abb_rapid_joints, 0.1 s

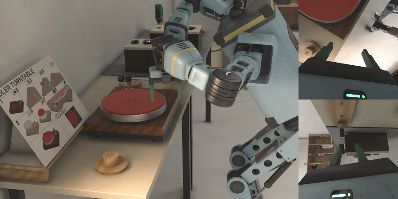R joints 145 24 -127 114 85 -108 -25, 469 -272 139, 11 -78 -61, 96 24 -14, 41. L joints 126 83 -77 128 104 -98 -24, 377 359 202, 2 -10 -99, -95 -31 1, 90. Torso joints 330. Base. Camera 49 1899 856, 23 -89 -39, -97 -23 -5
T_ROB_R: MoveAbsJ [144.6,23.6,-126.6,114.1,85.4,-108.3,-25.2], vmax, fine, tool0;
T_ROB_R: g_MoveTo 41.4;
T_ROB_L: MoveAbsJ [125.8,82.6,-76.5,128.3,104.2,-97.8,-24.3], vmax, fine, tool0;
T_ROB_L: g_MoveTo 89.9;
Set_torso [330.3];
Set_base [0.0,0.0,0.0];

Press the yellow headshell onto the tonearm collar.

T_ROB_R: MoveAbsJ [143.0,21.2,-131.2,112.9,85.3,-110.8,-17.7], vmax, fine, tool0;
T_ROB_L: MoveAbsJ [125.7,82.7,-76.6,128.3,104.2,-97.8,-24.4], vmax, fine, tool0;
